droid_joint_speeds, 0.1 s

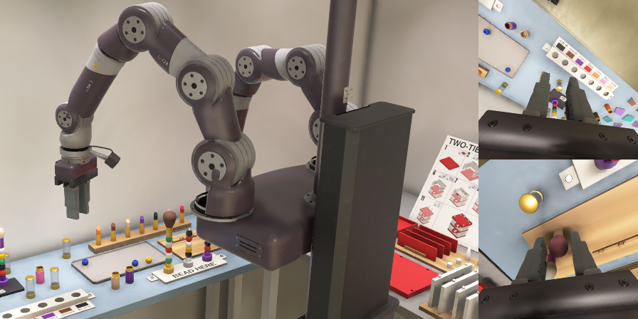R joints -2 36 51 81 -1 12 27, 406 -175 55, 0 0 -100, 41 91 0, 37. L joints 20 17 27 103 0 33 0, 395 311 242, -1 0 -100, -34 94 0, 26. Torso joints 809. Base. Camera -883 1168 902, 64 -69 -33, -72 -69 5

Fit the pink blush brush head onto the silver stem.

[0.00, 0.00, 0.00, 0.00, 0.00, 0.00, 0.00, 0.78, 0.00, 0.00, 0.00, 0.00, 0.00, 0.00, 0.00, 0.72, 0.000, 0.000, 0.000, 0.00]
